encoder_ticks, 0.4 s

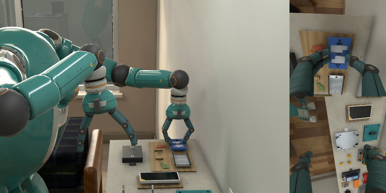R joints 42 85 -13 143 90 -99 67, 319 -297 986, 16 -4 -99, 99 -1 16, 126, tips 0 -75 146, 12 74 147, -12 74 147. L joints 73 26 -46 71 -122 99 49, 550 84 837, 0 0 -100, 100 2 0, 37, tips 0 27 146, 12 -26 147, -12 -26 147. Torso joints 466. Camera 405 -1263 1391, 2 96 -27, 100 -1 1
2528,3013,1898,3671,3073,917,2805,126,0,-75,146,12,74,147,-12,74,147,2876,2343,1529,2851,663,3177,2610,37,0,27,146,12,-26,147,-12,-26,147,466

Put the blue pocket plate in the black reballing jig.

2528,3014,1899,3672,3075,917,2805,126,0,-75,146,12,74,147,-12,74,147,2879,2348,1533,2872,669,3192,2624,21,0,11,140,12,-14,143,-12,-14,143,466
